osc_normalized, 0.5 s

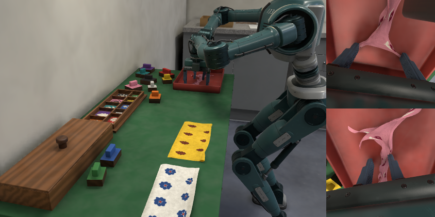R 416 -13 21, 9 2 -100, -99 -14 -10, 32. L 412 104 19, 0 0 -100, -100 1 0, 93. Base. Camera 218 1477 490, 23 -89 -40, -97 -25 0

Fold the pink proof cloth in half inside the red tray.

[0.074, 0.007, -0.002, 0.000, 0.000, 0.000, 0.38, 0.000, 0.000, 0.000, 0.000, 0.000, 0.000, -0.71, 0.000, 0.000, 0.000]
